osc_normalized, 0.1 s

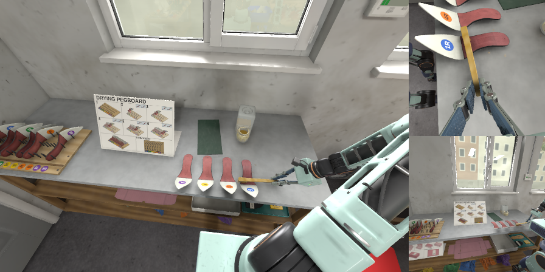R 387 -154 38, 14 49 -86, 98 3 18, 13. Base. Head 6 49. Camera -2 143 763, 66 7 -75, 10 -99 0

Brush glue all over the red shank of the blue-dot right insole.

[0.000, -0.053, -0.001, 0.000, 0.000, 0.000, 0.87, 0.000, 0.000, 0.000, 0.000, 0.000]
